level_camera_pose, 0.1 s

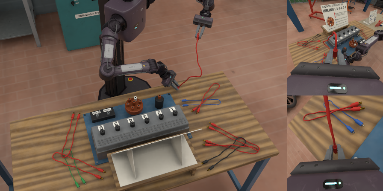R 243 1559 1417, 65 74 -16, -46 22 -86, 14. L 336 1165 1476, -32 51 -80, -93 1 37, 14. Base. Camera 1590, 1 76 65, 100 -1 0
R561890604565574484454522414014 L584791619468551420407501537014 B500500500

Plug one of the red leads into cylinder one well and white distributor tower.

R561888604565574484454522414000 L585793620468552421408501538000
